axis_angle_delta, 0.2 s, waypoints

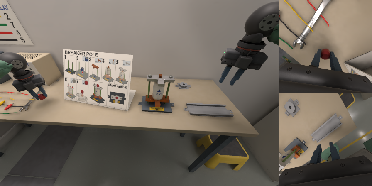R 476 -412 213, 0 0 -100, -57 -82 0, 27. L 649 528 48, 0 -1 -100, 50 -86 1, 28. Camera 142 -7 454, 76 -7 -64, -9 -100 0

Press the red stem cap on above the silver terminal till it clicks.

right position: 0.0 0.0 0.0
left position: 0.0 0.1 0.1; rotation: 0.37 0.93 -0.09 0.1; gripper: 0.0
